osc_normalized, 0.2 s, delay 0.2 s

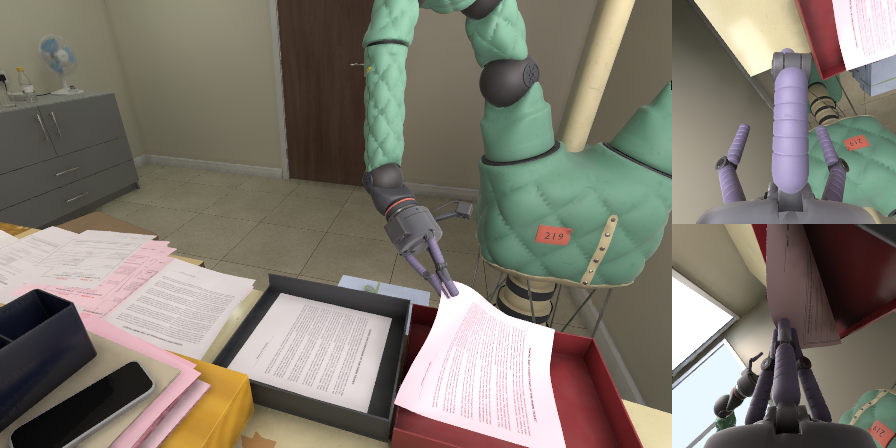R 464 -261 138, 67 58 -46, -35 -31 -89, 6. L 494 55 229, 0 0 -100, 0 -100 0, 102. Camera 931 -309 498, -84 -25 -48, -29 96 0

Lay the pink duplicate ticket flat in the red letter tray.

[0.013, 0.003, -0.108, -0.020, 0.021, 0.007, 0.85, 0.000, 0.000, 0.000, 0.000, 0.000, 0.000, -1.00]
